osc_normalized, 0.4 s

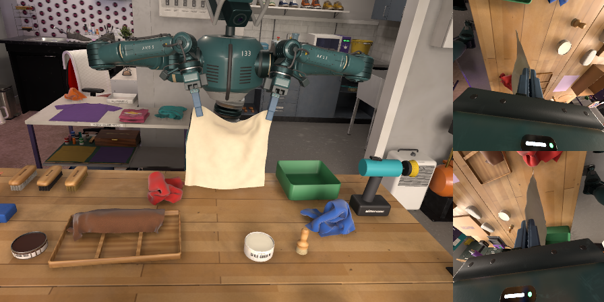R 428 -100 297, 25 24 -94, -97 0 -26, 2. L 424 120 293, 25 -21 -95, 97 0 25, 2. Base. Camera 1352 -60 604, -90 5 -43, 3 100 6

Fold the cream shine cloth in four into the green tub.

[0.015, -0.020, -0.045, 0.012, 0.026, 0.001, 0.99, 0.011, 0.035, -0.039, 0.080, 0.021, 0.023, 1.00, 0.000, 0.000, 0.000]
